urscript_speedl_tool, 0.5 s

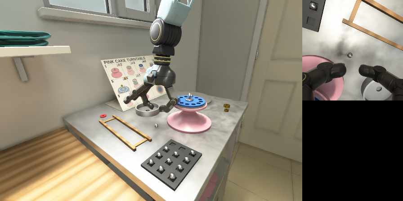R 10 232 509, -14 99 -4, -88 -11 45, 22, tips 0 -24 158, 30 125 157, 0 22 160, -30 125 157. Base. Camera 315, -2 35 93, 100 4 0

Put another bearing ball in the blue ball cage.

speedl(in_tool([-0.002, -0.004, 0.071, -0.03, 0.00, 0.15]), a=5)
rq_move(217)
set_thumb([0.000, 0.000, 0.000])
set_index([0.000, 0.000, 0.000])
set_middle([0.000, 0.000, 0.000])
set_ring([0.000, 0.000, 0.000])
set_base([0.000, 0.000, 0.000])
